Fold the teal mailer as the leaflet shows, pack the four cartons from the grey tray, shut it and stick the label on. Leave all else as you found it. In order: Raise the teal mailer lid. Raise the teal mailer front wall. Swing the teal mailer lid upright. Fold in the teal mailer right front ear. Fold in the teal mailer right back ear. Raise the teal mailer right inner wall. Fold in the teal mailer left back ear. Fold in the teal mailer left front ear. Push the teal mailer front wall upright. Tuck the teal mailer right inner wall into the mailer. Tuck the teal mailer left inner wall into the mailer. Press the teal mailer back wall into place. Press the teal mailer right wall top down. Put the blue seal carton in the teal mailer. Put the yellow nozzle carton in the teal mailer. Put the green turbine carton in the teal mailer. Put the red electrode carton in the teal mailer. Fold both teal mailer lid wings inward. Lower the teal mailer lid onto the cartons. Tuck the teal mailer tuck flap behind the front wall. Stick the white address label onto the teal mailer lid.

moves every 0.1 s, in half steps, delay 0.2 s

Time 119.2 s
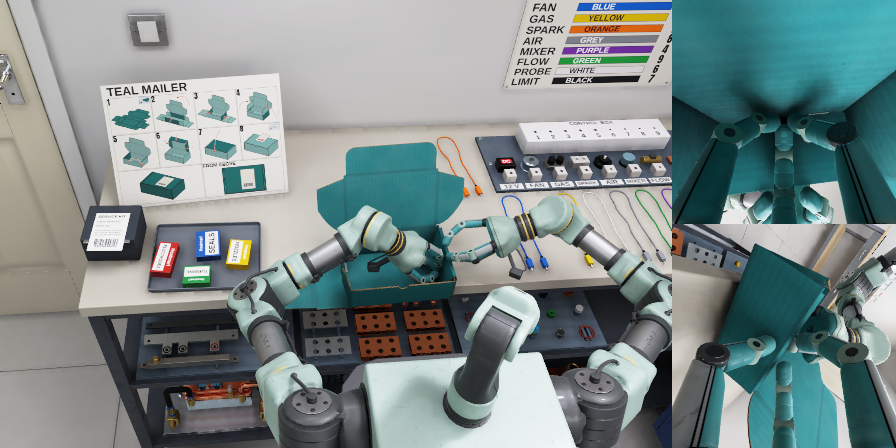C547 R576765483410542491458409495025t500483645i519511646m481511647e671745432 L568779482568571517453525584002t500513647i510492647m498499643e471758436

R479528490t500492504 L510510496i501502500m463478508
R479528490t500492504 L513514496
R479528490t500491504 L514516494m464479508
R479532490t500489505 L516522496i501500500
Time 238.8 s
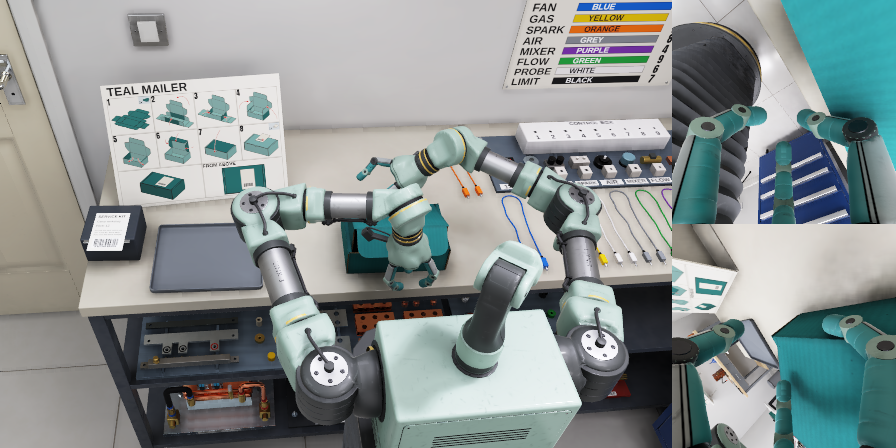C547 R532761521429570503541545421089t500448647i548522646m455526647e631725478 L551767466517599505491497600037t500524646i524486646m476486647e473718459

Lt500507501
Ri493510501 Lt500507501
Ri492511501 Lt500507501
Ri491512500 Lt500507501
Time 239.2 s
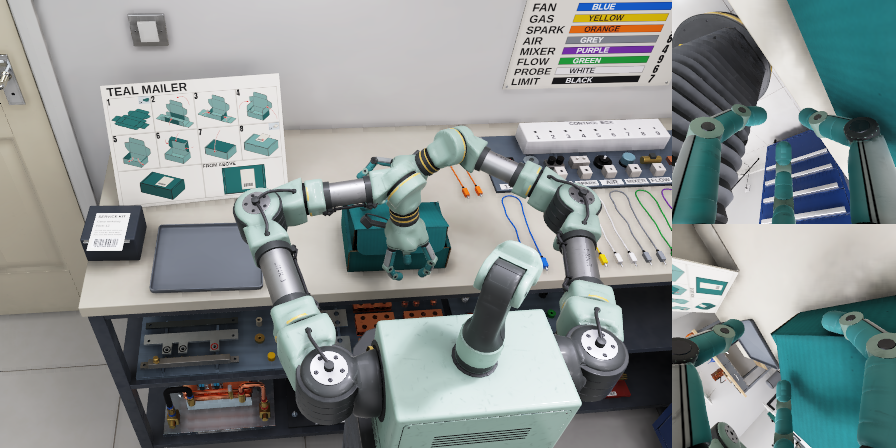C547 R532761522429570503542546421089t500448647i550520646m455526647e631725478 L552767472518598493492509599039t500526646i524486646m476486647e474719460

Ri490513500
R498504490500504500500 L499502504
R497512492506504500500i490514500 L499510501
R498520490510504501500i491511500 L500516500t500506500
R497524489514504503500i491512499 L499522499
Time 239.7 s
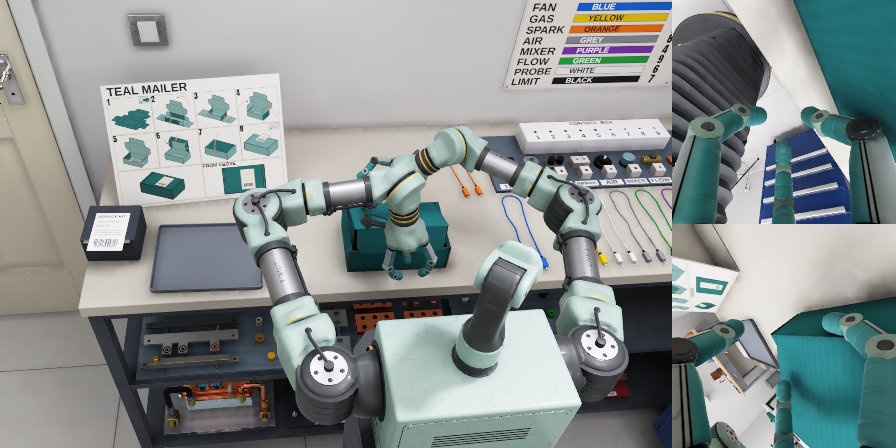C547 R532761522428570503542547422089t500448647i549521647m455526647e631725478 L552767472518598493492509599040t500528647i524486646m476486647e474719460

R496528490514504503500i492513499 L499524499
R496526490511504503500i493515499 L500526500t500504500
R497522489507504504500i494516499 L500524500
R497520489i495515499
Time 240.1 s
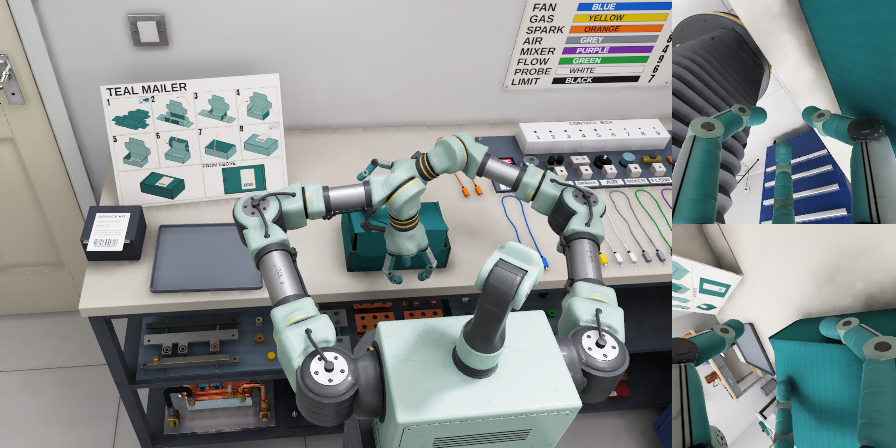C547 R533763522428569511542555427086t500448647i544522646m455526647e633727477 L552770471518598494492508599041t500529647i524486646m476486647e473722460

Ri496515499m501501500 L499506496t500504500
Ri497515499m501502500 L497502483
Ri498515499 L494500469t500503501
R497516489497506503500i499514499m502502500 L494500460
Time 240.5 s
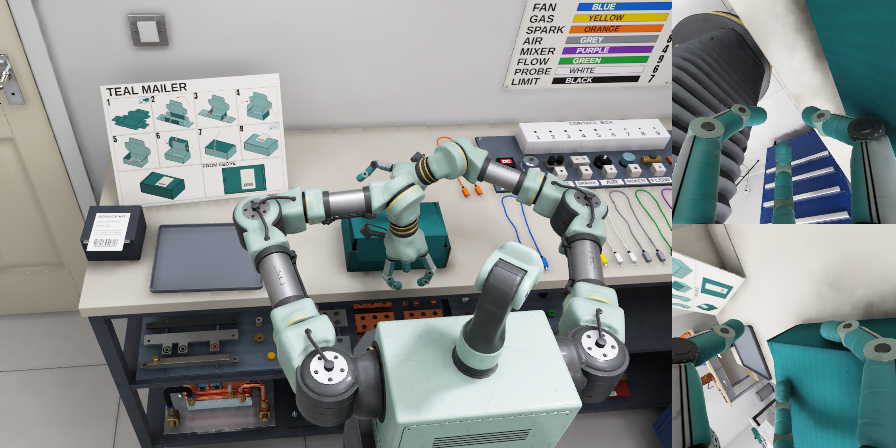C547 R532764522428568514542559431086t500448647i542525647m454525647e634727477 L552773470518598493492508599041t500529646i524486646m476486647e473724459

R498512490i499511499m503503500 L493498456
Ri499506499 L494498455497500500500t500501500
Ri500502499m504504500 L494498460t500499500
Ri500499500
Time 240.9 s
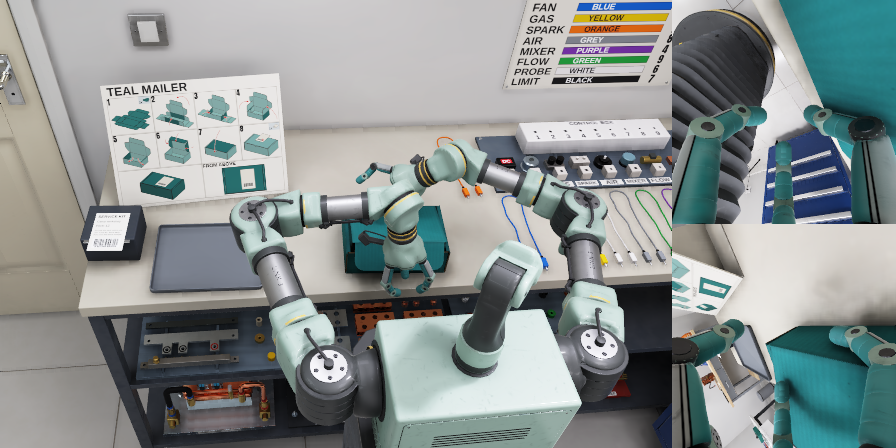C547 R532765522428568514541558430091t500448647i542536646m453524646e634728477 L551773465518598493492509599042t500531647i524486646m476486647e471725459

Ri500497500m504505500 Lt500497499
Ri500496500
Ri500496500m505505500
Ri500496500 L500498497t500499500
